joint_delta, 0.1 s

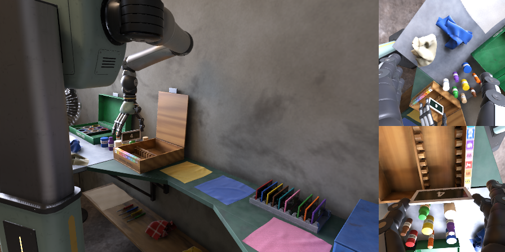R joints 87 1 -108 91 -71 -3 26, 442 59 144, -1 0 -100, -90 44 1, 103, tips 0 -63 145, 23 78 145, 0 58 147, -23 78 145. L joints 137 75 -134 133 -84 9 -22, 368 374 302, -1 0 -100, 97 25 -1, 126, tips 0 76 145, 23 -74 147, 0 -74 147, -23 -74 147. Torso joints 880. Base. Camera -543 -585 454, 92 32 -24, 33 -94 2

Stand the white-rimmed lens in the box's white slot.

R490474496462507500489485t500509502i500500500m500486501r500500500 L500500500501500500501500 B500500500
